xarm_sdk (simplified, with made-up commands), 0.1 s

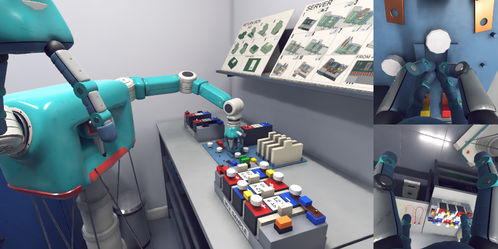R 388 -418 1275, -1 0 -100, 0 100 0, 126, tips 0 -73 123, 72 0 123, 0 72 123, -72 0 123. L 532 348 884, 1 0 -100, -25 -97 -1, 5, tips 0 9 123, 9 0 124, 0 -9 123, -9 0 124. Base. Camera 587 -578 1341, -27 91 -32, 96 26 -7
right.set_servo_cartesian([387.8, -418.5, 1275.0, 179.9, -0.4, 179.8])
right.set_gripper_position(850)
right.move_thumb(0.0, -72.6, 123.2)
right.move_index(72.4, 0.0, 123.3)
right.move_middle(0.0, 72.4, 123.3)
right.move_ring(-72.4, 0.0, 123.3)
left.set_servo_cartesian([532.3, 348.2, 884.3, -179.7, -0.5, -14.4])
left.set_gripper_position(31)
left.move_thumb(0.0, 8.9, 122.9)
left.move_index(9.4, 0.0, 123.6)
left.move_middle(0.0, -9.1, 123.0)
left.move_ring(-9.3, 0.0, 123.7)
base.move(0.0, 0.0, 0.0)

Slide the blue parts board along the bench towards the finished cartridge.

right.move_index(72.3, 0.0, 123.3)
right.move_middle(0.0, 72.3, 123.3)
right.move_ring(-72.3, 0.0, 123.3)
left.set_servo_cartesian([532.0, 348.2, 878.4, -179.7, -0.5, -14.4])
left.set_gripper_position(29)
left.move_thumb(0.0, 8.1, 123.2)
left.move_index(8.8, 0.0, 123.6)
left.move_middle(0.0, -8.5, 123.1)
left.move_ring(-8.8, 0.0, 123.5)
base.move(0.3, 0.0, 0.0)
